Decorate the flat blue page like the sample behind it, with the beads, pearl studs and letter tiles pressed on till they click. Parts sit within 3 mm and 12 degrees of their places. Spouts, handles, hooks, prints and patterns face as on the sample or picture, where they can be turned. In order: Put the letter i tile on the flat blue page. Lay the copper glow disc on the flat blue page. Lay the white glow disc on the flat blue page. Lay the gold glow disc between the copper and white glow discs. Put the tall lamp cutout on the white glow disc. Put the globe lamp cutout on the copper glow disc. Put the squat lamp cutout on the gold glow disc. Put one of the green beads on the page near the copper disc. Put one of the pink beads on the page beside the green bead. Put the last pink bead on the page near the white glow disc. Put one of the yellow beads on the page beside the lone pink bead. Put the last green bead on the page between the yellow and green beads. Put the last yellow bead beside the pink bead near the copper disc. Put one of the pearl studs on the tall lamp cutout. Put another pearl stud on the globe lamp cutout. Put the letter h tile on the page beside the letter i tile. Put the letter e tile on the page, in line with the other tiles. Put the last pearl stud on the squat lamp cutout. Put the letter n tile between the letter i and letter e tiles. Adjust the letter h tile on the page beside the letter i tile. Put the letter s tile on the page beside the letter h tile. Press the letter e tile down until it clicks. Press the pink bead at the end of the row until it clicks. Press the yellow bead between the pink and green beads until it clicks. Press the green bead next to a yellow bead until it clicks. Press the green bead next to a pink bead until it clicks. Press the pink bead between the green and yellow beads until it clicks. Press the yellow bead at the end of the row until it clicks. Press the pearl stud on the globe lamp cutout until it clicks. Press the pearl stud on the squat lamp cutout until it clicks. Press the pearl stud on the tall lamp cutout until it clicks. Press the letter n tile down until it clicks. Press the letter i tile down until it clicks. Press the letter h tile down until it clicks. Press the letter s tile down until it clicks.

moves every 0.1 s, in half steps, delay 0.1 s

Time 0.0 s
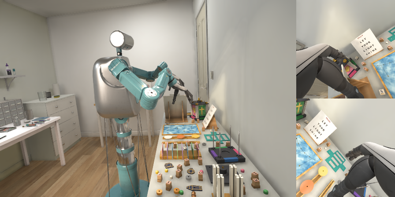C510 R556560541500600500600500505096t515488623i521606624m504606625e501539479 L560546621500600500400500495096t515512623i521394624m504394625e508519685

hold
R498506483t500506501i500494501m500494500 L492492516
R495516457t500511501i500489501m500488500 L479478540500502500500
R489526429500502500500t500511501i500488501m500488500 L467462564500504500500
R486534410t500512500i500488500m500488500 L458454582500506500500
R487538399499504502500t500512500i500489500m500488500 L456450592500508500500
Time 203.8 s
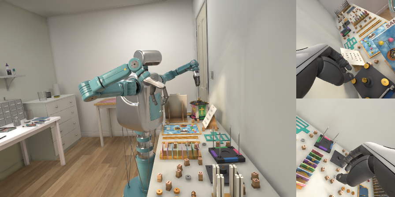C510 R513543468500600500594500467019t515530624i522565626m504564625e423522479 L614545656500600501502499600007t515464624i521442626m504442625e560522712

L483500479500540500500
L483500479500538500500
L483500479500538500500
L483502479500540500500
L483502479502540501500
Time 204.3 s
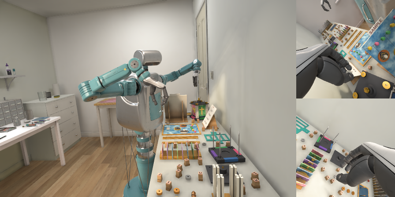C510 R513543468500600500594500467019t515530624i522565626m504564625e423522479 L610545651501600501538498593007t515464624i521442626m504442625e568525708

L483502479499538502500
L483502479499538502500
L482504481500540500500
L483504479500540500500
L483504479500538500500
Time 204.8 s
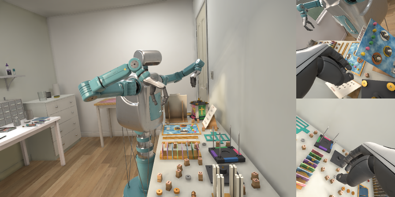C510 R513543468500600500594500467019t515530624i522565626m504564625e423522479 L605546646501600501569498573007t515464624i521442626m504442625e575527702

L483504479500538500500e524500479
L483504479500538500500e522500479
L483504479500540500500e522496479
L483506479500540500500e520488480
L482506481500538500500e517478482
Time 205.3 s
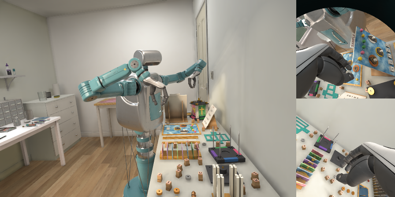C510 R513543468500600500594500467019t515530624i522565626m504564625e423522479 L600547640502600500590498544007t515464624i521442626m504442625e582528696

L482504481500538500500e515474483
L483504479500540500500e515472481
L483504479500540500500e516470479
Re497496503 L483506479500538500500e514472479
L483506479500538500500e515476475
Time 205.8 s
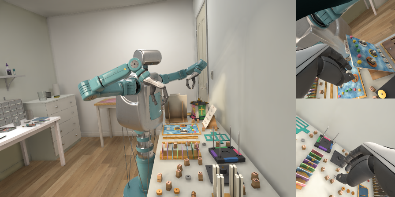C510 R513543468500600500594500467019t515530624i522565626m504564625e422522479 L595548635502600500600498509007t515464624i521442626m504442625e586521691

Re503510497 L485504479500538500500e513474472
L482504481500540500500e513472474
L482504481500540500500e513476474
L483504479500538500500e513478472
L483506479500538500500e514480469
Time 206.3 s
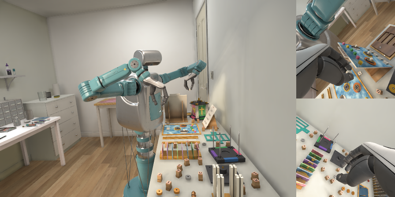C510 R513543468500600500594500467019t515530624i522565626m504564625e423522479 L591550629502600499596498473007t515464624i521442626m504442625e590515684

L483506479500538500500e513476466
L484504481500536500500e512482470
L490502489500524500500e507488479
hold
L500500500
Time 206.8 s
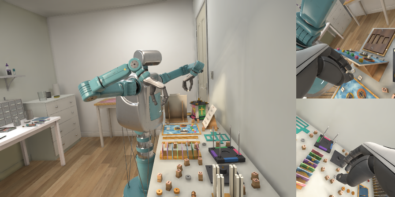C510 R513543468500600500594500467019t515530624i522565626m504564625e423522479 L587551625502600499585498447007t515464624i521442626m504442625e593510677

hold
L499500498500502500500
L494502492500516500500
L488506484500530500500e509488471
L483506479500538500500e511484466
L483506479500540500500e509480465
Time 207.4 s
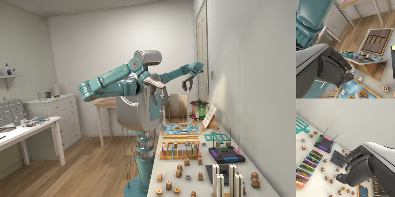C510 R513543469500600500594500467019t515530624i522565626m504564625e423522479 L586551623502600499578498438007t515464624i521442626m504442625e594508674

L482508481500540500500e505474464
L482508481500538500500e501466465
L484508481500538500500e496460466
L484510481499538502500e493456463
L484512481500540500500e497470462
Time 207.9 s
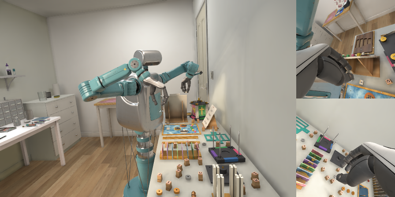C510 R513543468500600500594500467019t515530624i522565626m504564625e423522479 L581553618502600498551498414007t515464624i521442626m504442625e594501664

L484512481500540500500e503486464
L484512481500538500500e506496462
L486514482500538500500e505498464
L486514482500540500500e505498466
L486516484500540500500e505500466
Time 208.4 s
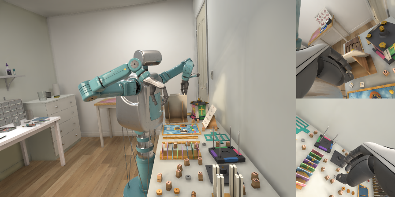C510 R513543468500600500594500467019t515530624i522565626m504564625e423522479 L577557613501600498518498402007t515464624i521442626m504442625e595496654

L488518484500538500500e504500468
L488518484499538502500
L488518484499538502500
L489520487500540500500
L491520487500540500500
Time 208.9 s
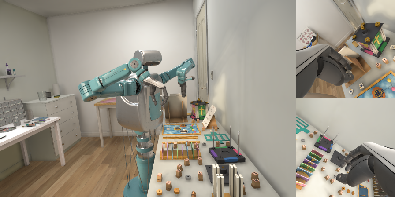C510 R513543468500600500594500467019t515530624i522565626m504564625e423522479 L573561609499600499482498402007t515464624i521442626m504442625e596497646

L490522489500538500500
L490522489498538499500e500504475
L490526489498538499500e492490473
L487542486500534500500e494492461
L488562484500526500500e500516451
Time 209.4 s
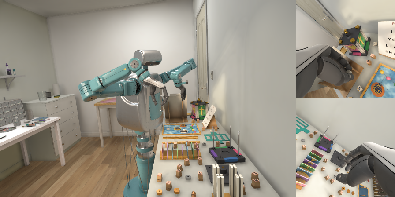C510 R513543468500600500594500467019t515530624i522565626m504564625e423522479 L571568606499600498448498415007t515464624i521442626m504442625e596498639

L489584485500514500500e510546445
Re500500500 L492604490e514568446
L495612495e513578452
L498612499e508582461
L499608502e506580470
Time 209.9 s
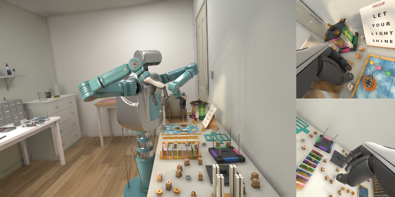C510 R513543468500600500594500467019t515530624i522565626m504564625e423522479 L568591603499600499438499422007t515464624i521442626m504442625e598510625

L500602500e502574476
L500580500e500560484
L500558500e501552496
L500534500e501536502
L500518500
